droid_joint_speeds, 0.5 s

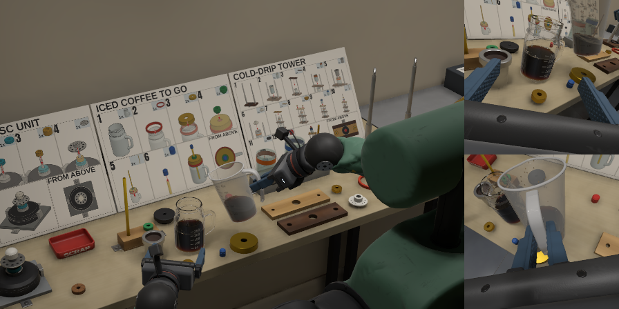R joints 61 53 -64 121 -129 54 30, 785 -140 971, 63 46 -62, 61 -79 3, 14. L joints 13 34 -27 121 -146 27 5, 743 102 885, 77 -63 -8, -63 -77 0, 103. Torso joints 632. Base. Camera -573 736 1979, 75 -44 -50, -51 -86 1

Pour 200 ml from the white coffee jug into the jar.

[-0.52, -0.06, 0.26, -0.18, -0.85, -0.61, 0.37, 1.00, 0.00, 0.00, 0.00, 0.00, 0.00, 0.00, 0.00, 0.06, 0.000, 0.000, 0.000, 0.000]
